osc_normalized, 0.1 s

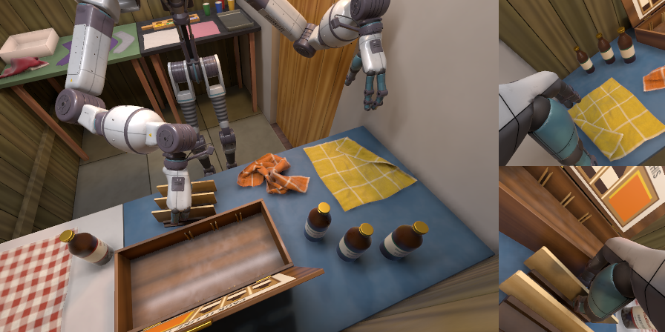R 757 -122 58, -3 -30 -95, 99 -10 0, 5, tips 22 42 153, 30 68 154, 6 67 155. L 569 540 242, 0 0 -100, -100 0 0, 119, tips 21 13 152, 30 -130 154, 6 -130 154. Base. Camera 1138 54 717, -61 10 -79, 23 97 -6

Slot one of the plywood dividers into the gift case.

[0.000, 0.000, 0.028, 0.000, 0.000, 0.000, 0.96, -0.001, 0.024, -0.003, 0.000, 0.000, 0.000, 0.000, -0.009, -0.003, 0.000, 0.000, 0.000, 0.000, 0.000, 0.000, -1.00, 0.000, 0.000, 0.000, 0.000, 0.000, 0.000, 0.000, 0.000, 0.000, 0.000, 0.000, 0.000]
